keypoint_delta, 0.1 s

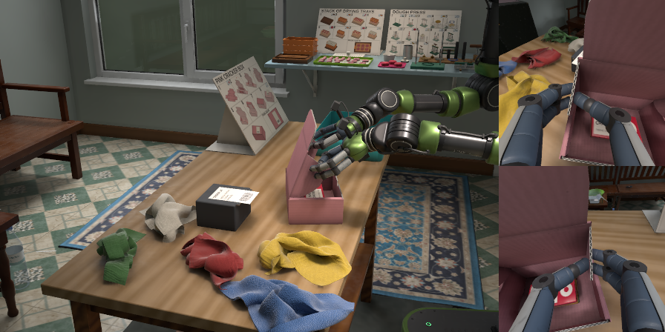R 163 536 1489, -86 49 12, 14 0 99, 0, tips 0 4 139, 12 19 145, -12 18 145. L 158 535 1323, -87 49 -5, -5 1 100, 0, tips 0 -5 139, 12 -17 145, -12 -19 145. Base. Camera 1466, -1 37 93, 100 2 0

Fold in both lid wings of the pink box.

R518526506502502487499502487t500517488i500475490m500484493 L515527492502503511500503511t500484489i500525489m500518493 B500500500
